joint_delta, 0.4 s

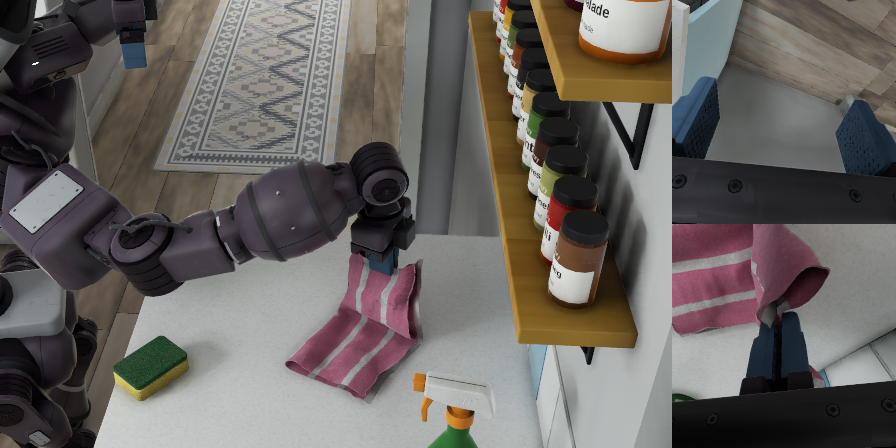R joints 113 89 -45 59 -91 107 -138, 795 -573 132, 10 9 -99, 67 73 13, 3. L joints 157 41 -56 111 -52 106 -64, 456 -52 269, 0 0 -100, 0 100 0, 94. Torso joints 56. Camera 501 -1605 990, 17 79 -59, 98 -20 1

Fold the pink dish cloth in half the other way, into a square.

R537450472471439527508497 L501499500500500500501500
